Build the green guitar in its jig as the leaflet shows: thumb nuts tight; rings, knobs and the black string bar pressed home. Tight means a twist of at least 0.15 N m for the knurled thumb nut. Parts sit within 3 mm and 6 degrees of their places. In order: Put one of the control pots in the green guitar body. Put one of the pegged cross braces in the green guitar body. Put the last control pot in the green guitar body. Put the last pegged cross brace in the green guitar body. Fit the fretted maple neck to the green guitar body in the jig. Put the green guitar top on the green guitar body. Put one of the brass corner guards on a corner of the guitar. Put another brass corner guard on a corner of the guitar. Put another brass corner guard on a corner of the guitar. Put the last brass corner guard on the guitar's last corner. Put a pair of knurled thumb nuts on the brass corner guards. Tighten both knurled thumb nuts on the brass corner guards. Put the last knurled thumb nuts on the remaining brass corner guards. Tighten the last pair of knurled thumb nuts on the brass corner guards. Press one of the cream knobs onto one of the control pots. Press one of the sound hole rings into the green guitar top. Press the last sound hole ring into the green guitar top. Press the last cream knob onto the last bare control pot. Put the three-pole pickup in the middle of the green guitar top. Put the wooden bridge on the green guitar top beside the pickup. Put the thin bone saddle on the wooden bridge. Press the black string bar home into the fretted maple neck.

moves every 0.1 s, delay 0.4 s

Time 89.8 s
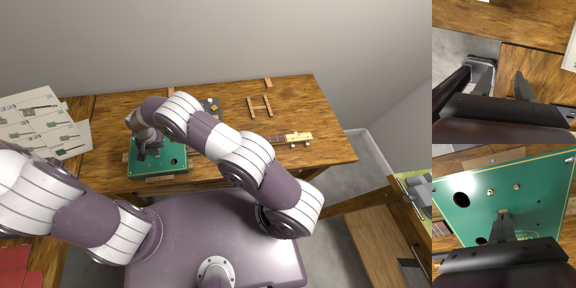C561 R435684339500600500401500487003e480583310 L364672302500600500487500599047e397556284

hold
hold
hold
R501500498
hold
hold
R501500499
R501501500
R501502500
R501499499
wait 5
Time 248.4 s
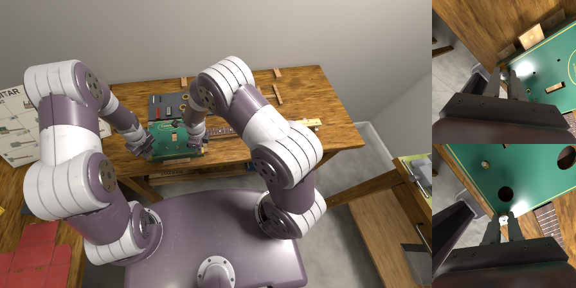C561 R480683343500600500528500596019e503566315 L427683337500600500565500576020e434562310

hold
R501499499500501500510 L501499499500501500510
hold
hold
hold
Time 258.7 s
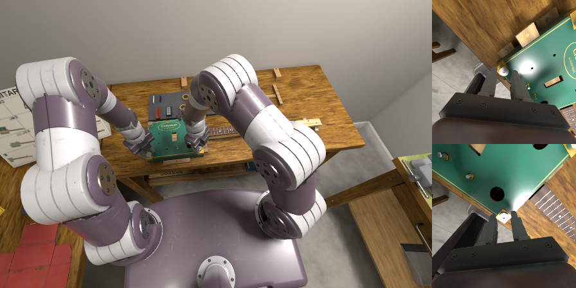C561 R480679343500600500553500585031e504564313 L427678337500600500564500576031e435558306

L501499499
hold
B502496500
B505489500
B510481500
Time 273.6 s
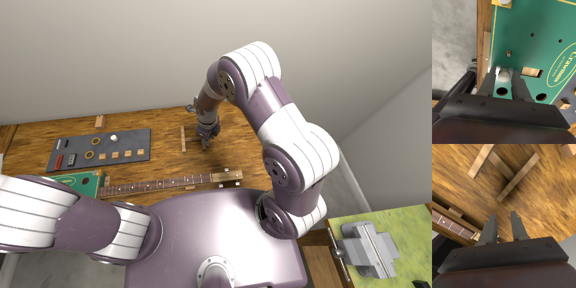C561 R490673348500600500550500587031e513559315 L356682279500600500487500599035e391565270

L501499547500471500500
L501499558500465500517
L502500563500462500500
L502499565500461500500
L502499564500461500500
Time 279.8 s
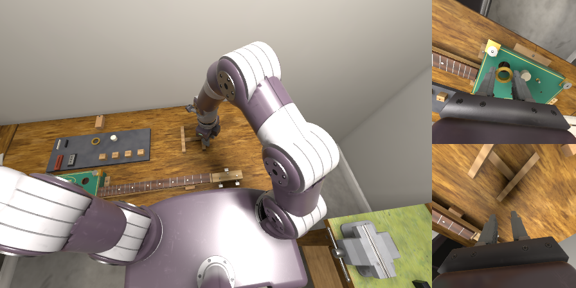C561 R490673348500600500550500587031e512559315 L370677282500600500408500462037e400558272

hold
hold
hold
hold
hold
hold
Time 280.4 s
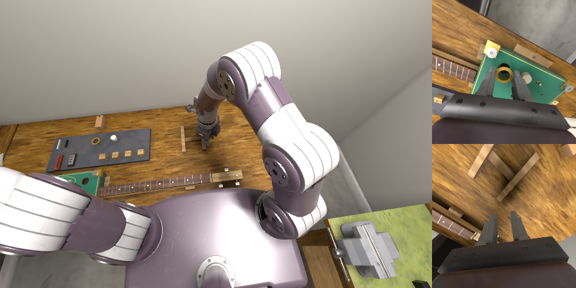C561 R490673348500600500550500587031e512559315 L370678282500600500408500462037e399559273

L502500499500500498500
L502502499502500493500
L502504498504500490500
L502505499504500492500
L502505499
L502505499
L501504499
L501504498
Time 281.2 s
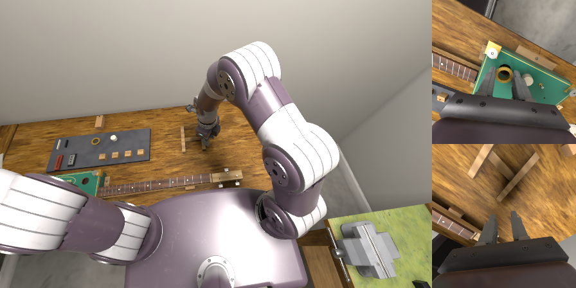C561 R490673348500600500550500587031e512559315 L370679282508600503408508462037e396561272

L501503498
L500502499
hold
L500500499
L500499500
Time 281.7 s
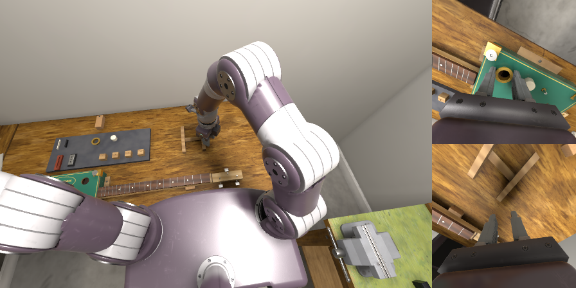C561 R490673348500600500550500587031e512559315 L370682282511599504408512462037e393563271

hold
L501499499500500501500
L501499499500500502500
L502500499498500505500
L502500499496500508500
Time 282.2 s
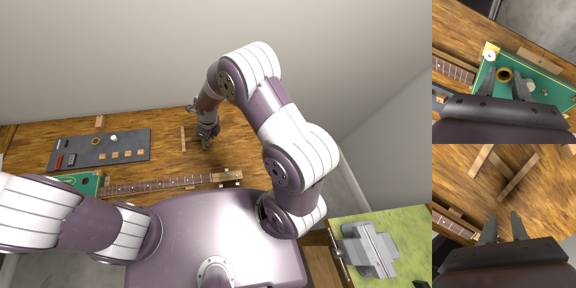C561 R490673348500600500550500587031e512559315 L370683282511599504408512462037e393564271

L502500499497500507500
L502501500499500505500
L501502499
L501502499
L501502499499500500500
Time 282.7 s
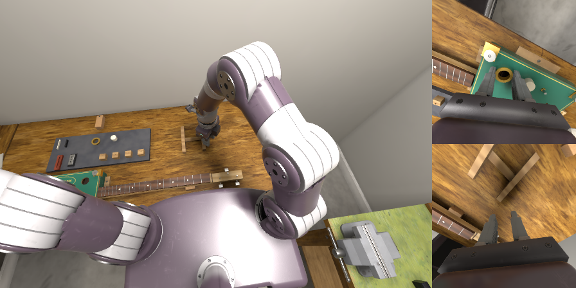C561 R490673348500600500550500587031e512559315 L370684282504600502408505462037e395563273

hold
hold
hold
L501499499
hold
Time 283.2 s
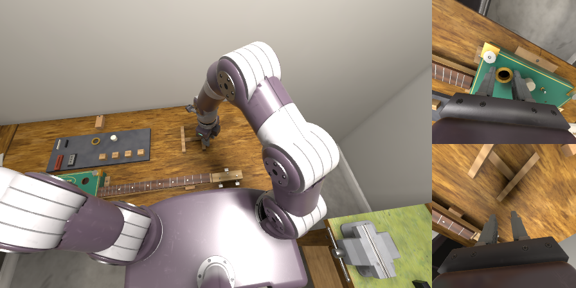C561 R490673348500600500550500587031e512559315 L370684282499600500408499461037e395563274

hold
hold
hold
hold
hold
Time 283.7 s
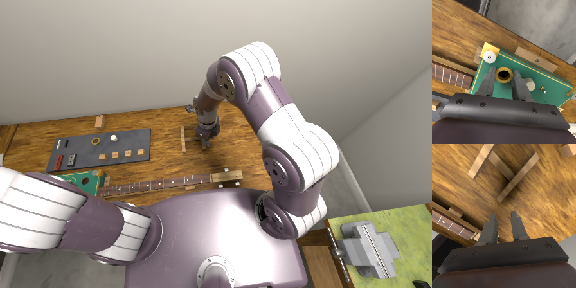C561 R490673348500600500550500587031e512559315 L370684282500600500408500461037e396563274

hold
L501499499500500500510
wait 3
L501498499
L501494500
L501492500500500500474
L501494500
hold
hold
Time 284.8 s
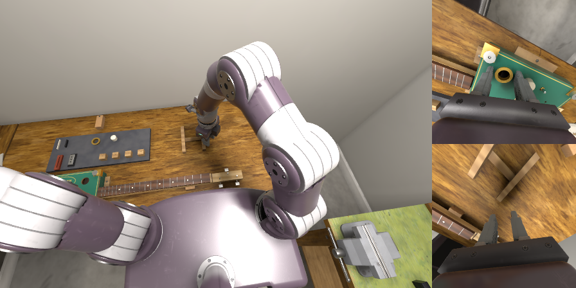C561 R490673348500600500550500587031e512559315 L370684282500600500408500461047e396563274

hold
L501502499
L501506499
L501508499
L501508500
L501508499
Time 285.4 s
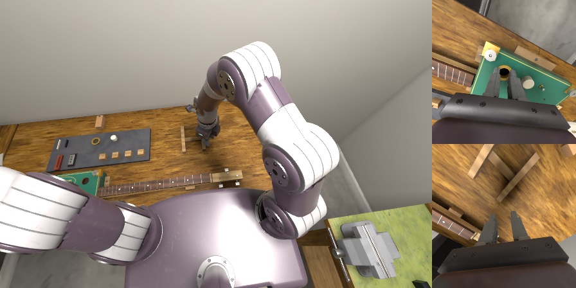C561 R490673348500600500550500587031e512559315 L370682282500600500408500461021e397561273

L501506499
L501501499500500499500
L501496499
L501495499
hold
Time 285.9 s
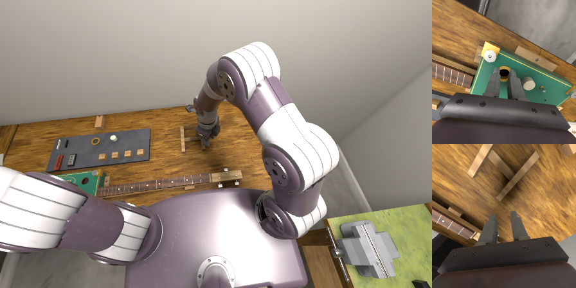C561 R490673348500600500550500587031e511559315 L369684282499600500408499461020e394563274

hold
hold
L501490500
L501480500
L501475499
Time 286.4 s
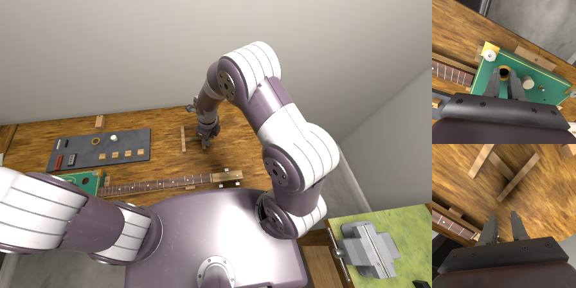C561 R490672348500600500550500587031e512559315 L370682282500600500408500461021e396562273

L502477499
L501485499
hold
hold
hold
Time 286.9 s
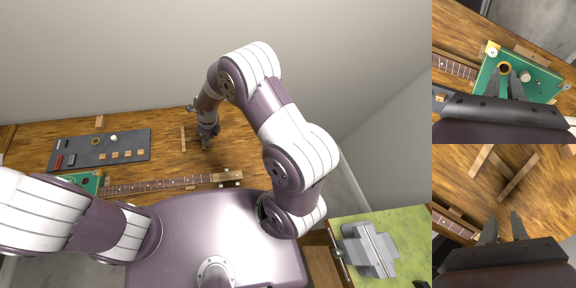C561 R490673348500600500550500587031e512559315 L370675282500600500408500461021e400557272

B501501500
B505508500
B512520500
B517530500
B517530501
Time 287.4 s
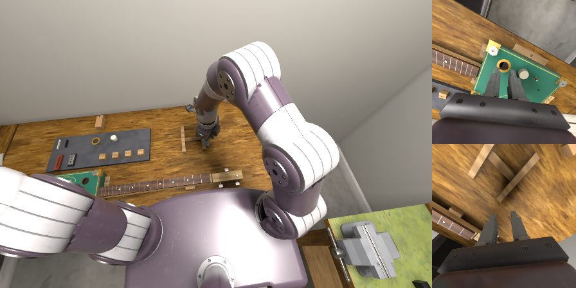C561 R490673348500600500550500587031e512559315 L370673282500600500408500461021e402555272

B512521501
hold
hold
hold
hold
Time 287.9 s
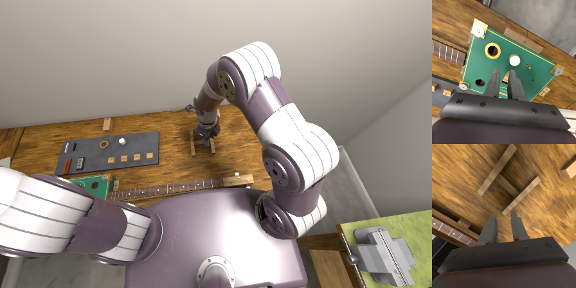C562 R491673347500600500550500587031e515559313 L371673282501600500408501461021e405555270

hold
hold
hold
hold
hold
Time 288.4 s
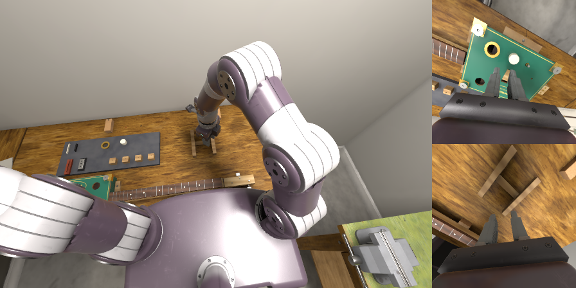C561 R490672348500600500550500587031e511559315 L369672282500600500408500461021e401555272

L502499502500501500532
L500500507500502500500
L500500518500504500500
L501500531500506500500
L502500545500509500500
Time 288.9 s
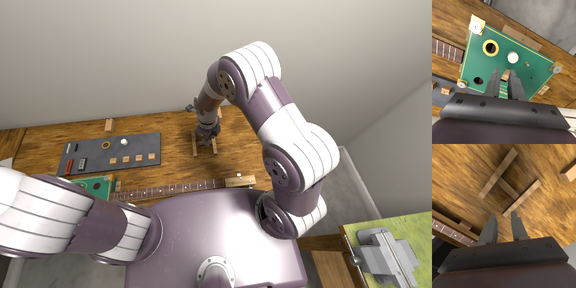C561 R490672348500600500550500587031e512559315 L370672282500600500408500462025e402555272

L503501554501512500500
L503501560501514501500
L503502563501514501500
L503502563501514500500
L503501563501513500500
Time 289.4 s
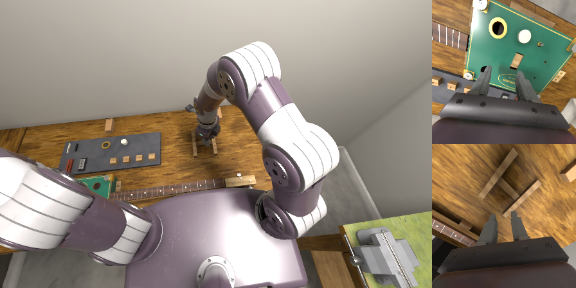C561 R490673348500600500550500587031e512559315 L370673297500600499404500472053e402556279

L503501559501513500500
L503501556502512500500
L503501548502511500500
L502501540501509500500
L502507530501507500500
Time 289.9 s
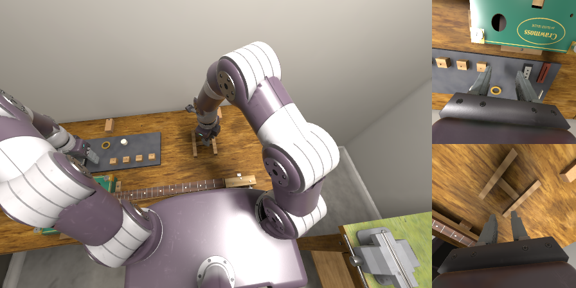C561 R490673347500600500550500587031e512559314 L372674329500600499400500496053e404564297

L501514521501504500500
L501518511501502500500
L501517505
L501510501
R501499499 L501503499
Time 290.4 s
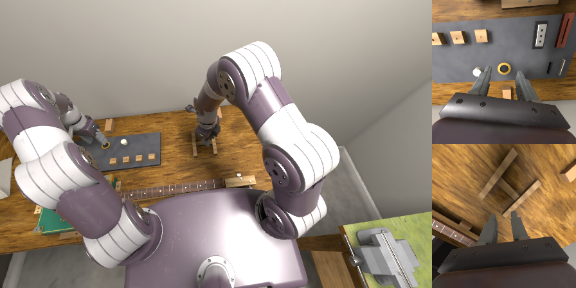C561 R490673347500600500550500587031e512558314 L373677350500600499401500512053e405573309

hold
hold
hold
hold
hold
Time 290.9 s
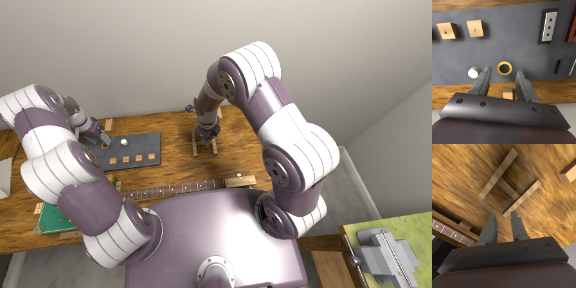C561 R490673347500600500550500587031e512558314 L372683353500600500401500513053e404579312

L501509500500501501500
L500518500
L500520500
L500513500
L501507499
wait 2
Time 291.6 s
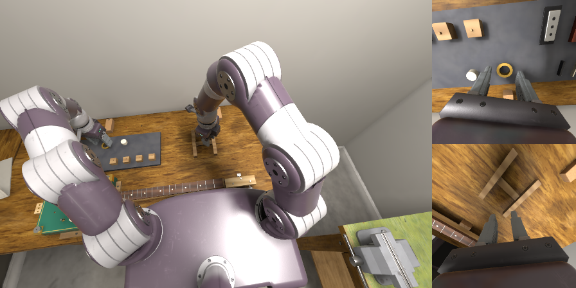C561 R490672347500600500550500587031e512558314 L372687353500600500401500514053e403582313

hold
L501499499501500500460
L501499499500500500460
L501499499500500500463
hold
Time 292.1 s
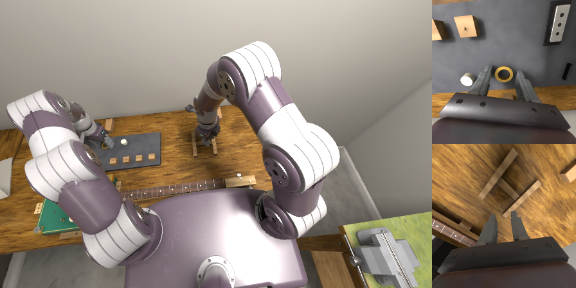C561 R490672347500600500550500587031e512558314 L372691353500600500401500514053e403585314

hold
hold
L501490497
L502479493
L504463482
L506455468
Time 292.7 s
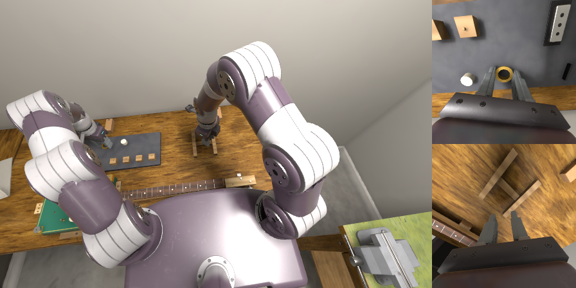C561 R490672347500600500550500587031e512559314 L372691353500600500401500514037e403585314

L508464452
L510482440
L511494435
L511497436
L510498442
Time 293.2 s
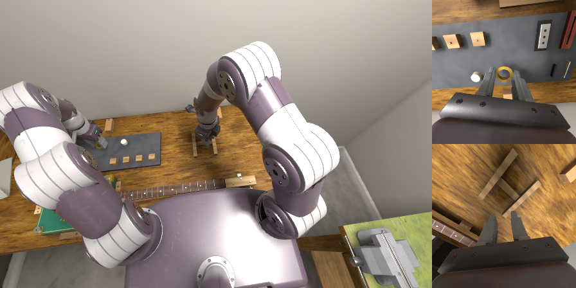C562 R490673347500600500550500587031e512558314 L373678346499600501401499514037e405572307

L509499450
L507500462
L505501473499499500500
L503506485
L503510492
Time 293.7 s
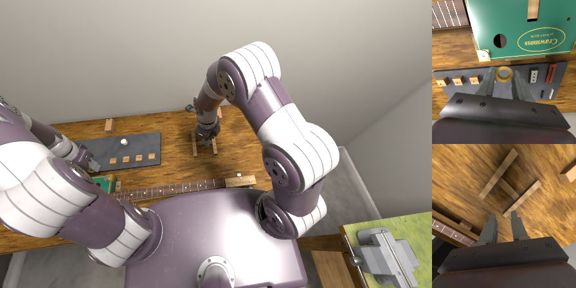C561 R490672347500600500550500587031e512559314 L377674316499600501401499514037e407559291

L502509496
L501505498
L501502499
hold
hold
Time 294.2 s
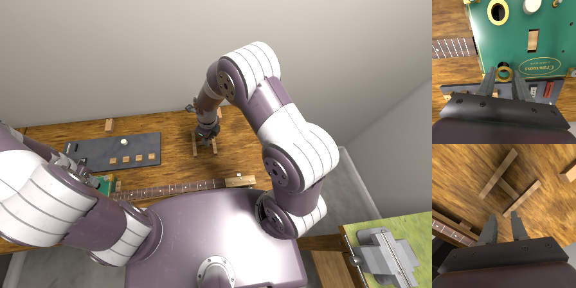C561 R490672348500600500550500587031e512559315 L379677304500600500401500513037e406558286

hold
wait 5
L501500499500500498500
L502502499500500495500
L502504500499500493500
L502505500499500493500
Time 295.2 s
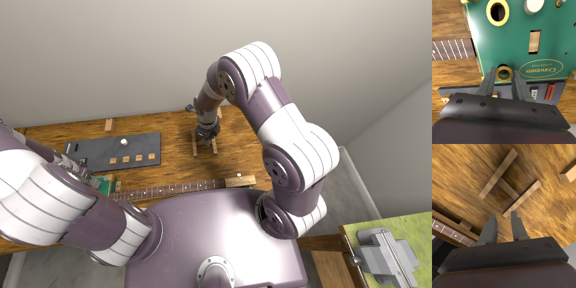C561 R490672348500600500550500587031e512559314 L379678303499600500401499513037e405559286

L502505500499500493500
L502504499
L501504498
L501503498
L500501499
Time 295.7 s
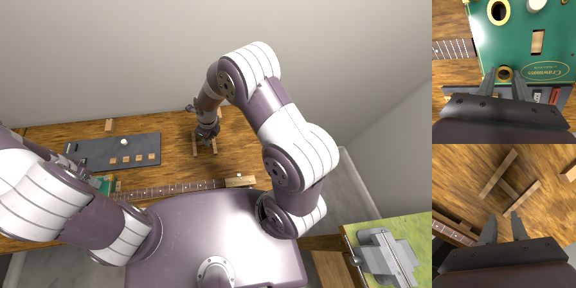C561 R490673348500600500550500587031e512559314 L379680304508600499401508513037e402562287

L500500500
L500500501
L500500501
hold
hold
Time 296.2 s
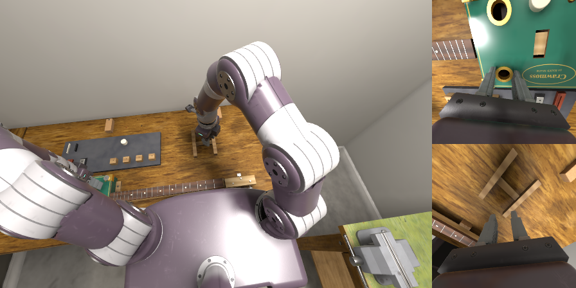C561 R490672348500600500550500587031e512559314 L379682303512599498402512513037e399564287

L501499499501500502500
L501500499501500506500
L501500499501500509500
L502500499501500507500
L502501500501500505500
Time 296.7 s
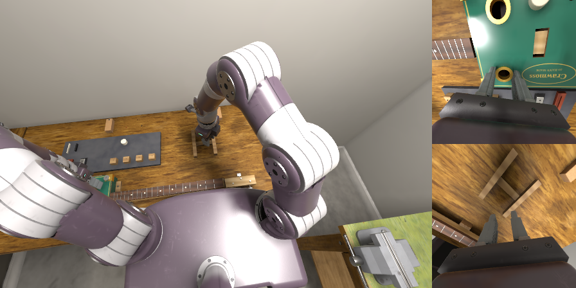C561 R490672348500600500550500587031e512559315 L379683304512599498402512513037e399564288

L502502499
L501502499
L501501499
L501501499
hold
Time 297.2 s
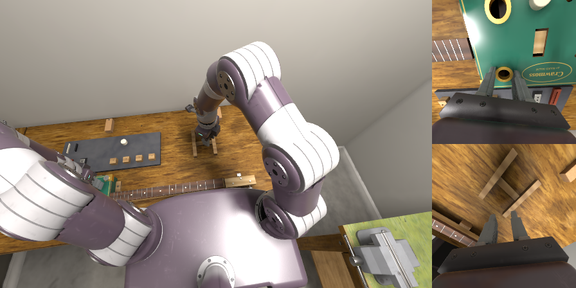C561 R490672348500600500550500587031e512559314 L379684304501600500401501513037e402563288

hold
L501499499
hold
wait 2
L501499499500500500510
hold
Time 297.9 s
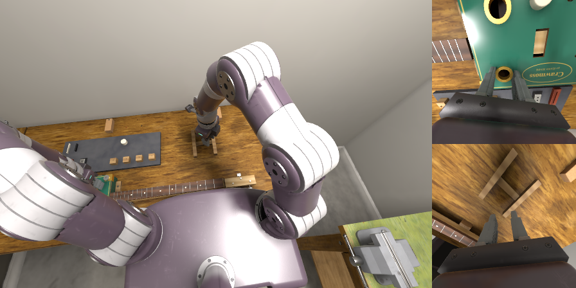C561 R490673348500600500550500587031e512559315 L379684304500600500401500513037e402563288

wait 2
L501498499
L501494499
L501492498500500500473
L501494499
L501497499
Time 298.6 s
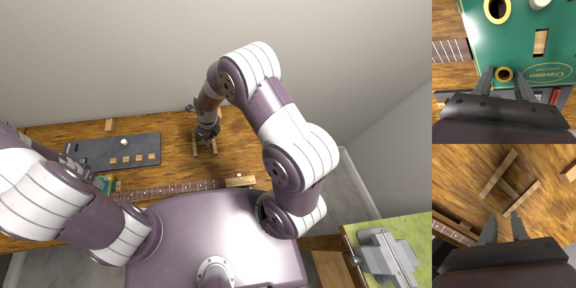C561 R490672348500600500550500587031e512559314 L379684304500600500401500513047e402563288

hold
L501500499
L501503499
L501506499
L501508499
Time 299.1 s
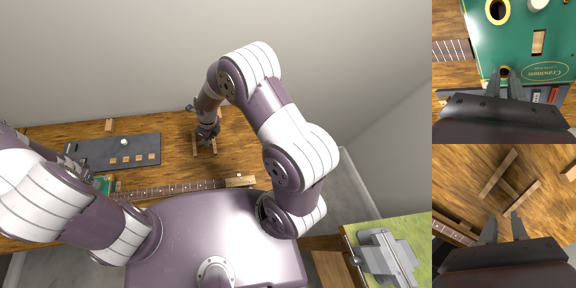C561 R490672348500600500550500587031e512559314 L379682304500600500401500513020e403562287

L501508499
hold
L501506500500500500500
L501500500
L501495499
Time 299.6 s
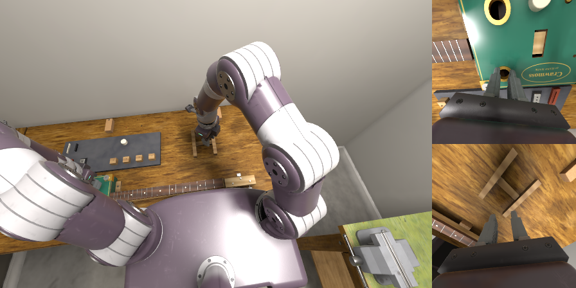C561 R490673348500600500550500587031e512559315 L379684304500600500401500513020e402563288

hold
L502496499
hold
hold
L501489500
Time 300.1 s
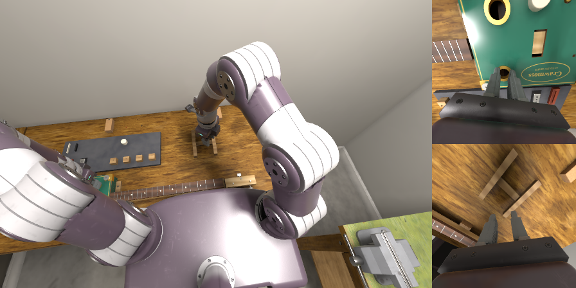C561 R490673348500600500550500587031e512559314 L379683303500600500401500513020e403562287

L501481502500501500500
L503481510500505500500
L505488520500509500500
L509494535500515500500
L511498547500520500521
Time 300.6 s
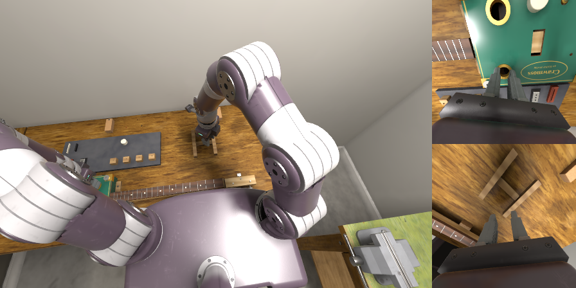C561 R490673348500600500550500587031e512559314 L379680304500600500401500513020e404561287

L513499556500524500500
L515499560501526500500
L515499561501526500500
L514499557501524499500
L513499549501521499500
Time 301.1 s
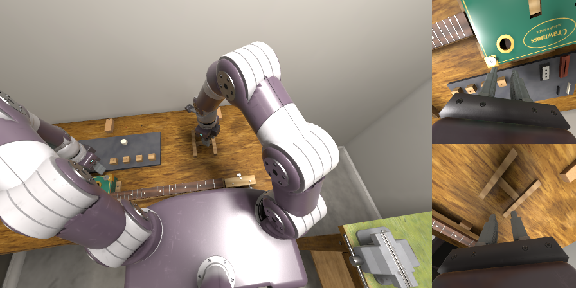C561 R490672348500600500550500587031e512559314 L383676320500600499407500537041e409559293

L511500541501518500500
L508504531501513500500
L505509521502509500500
L503514511501506500500
L502516505501503500500
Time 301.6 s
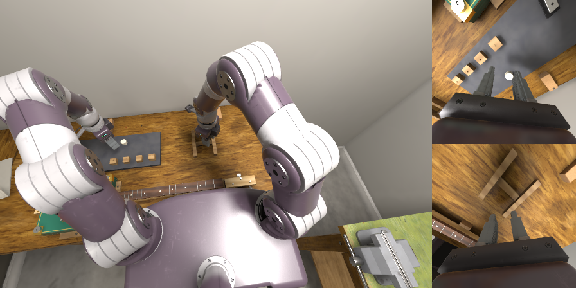C561 R490673347500600500550500587031e512559314 L390675349500600499430501572041e414566308

L502510502
L501503500
hold
hold
hold
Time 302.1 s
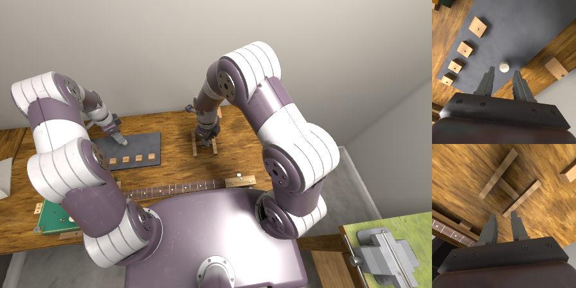C561 R490672347500600500550500587031e512558314 L392682357500600499440501580041e415574315

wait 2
L501508499
L501516499
L501519498
L501514499
L501511499
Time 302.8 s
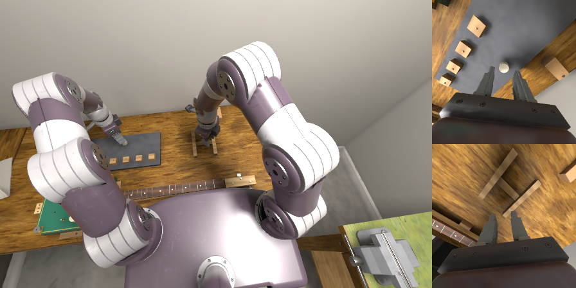C561 R490673347500600500550500587031e512559314 L392682357500600500440500580041e415575315

L501510499
L501506499
hold
hold
hold
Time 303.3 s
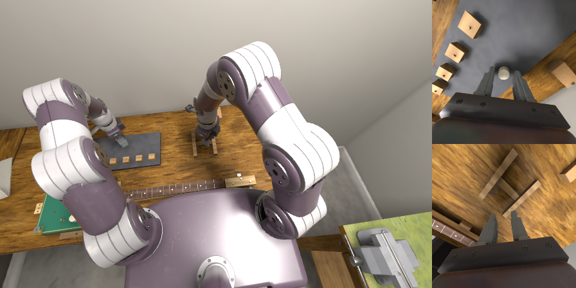C561 R490673347500600500550500587031e512558314 L392690357500600500440500580041e414580318

L501498499500500500460
hold
hold
hold
hold
hold
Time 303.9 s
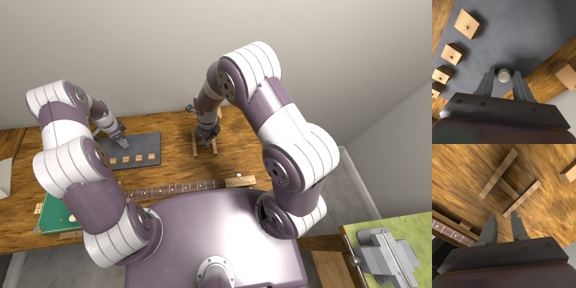C561 R490672347500600500550500587031e512559314 L392692357500600500440500580039e413582318

L501492499
L500482496
L496464487
L492450475
L486450460
L481461447
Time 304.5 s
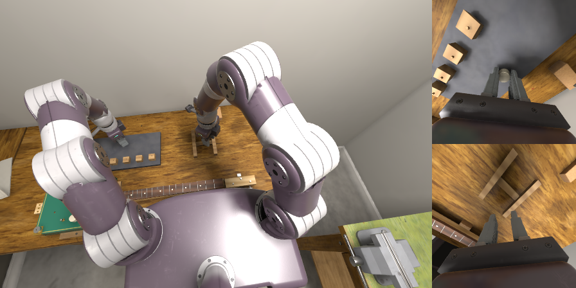C561 R490673347500600500550500587031e512558314 L392690357500600500440500580024e414581318

L478478439
L476491435
L476498434
L476499433
L476499434
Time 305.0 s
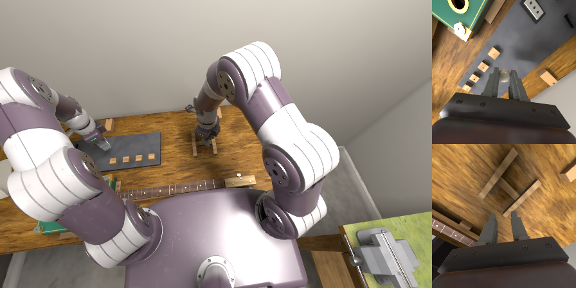C561 R490672347500600500550500587031e512559314 L384670339500600501440499580024e413562304

L476499433
L477499435
L478500437
L481500445499500500500
L484500453
